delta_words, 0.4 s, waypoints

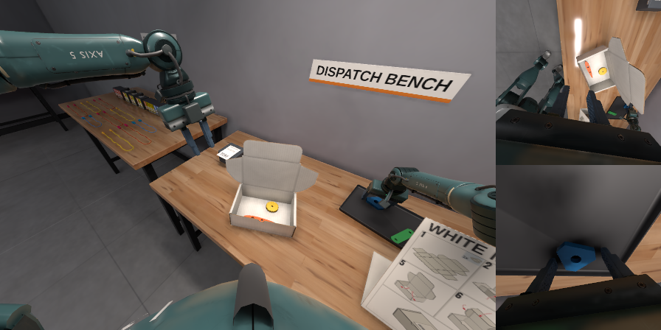R 558 583 450, 16 95 25, -87 2 49, 82. L -117 242 362, 22 97 -7, 75 -13 65, 33. Base. Head 1 40. Camera 1385, 0 64 76, 100 0 0

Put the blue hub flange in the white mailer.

R down 2 tipaway 0 close 27 L right 0 B500500500 E500500
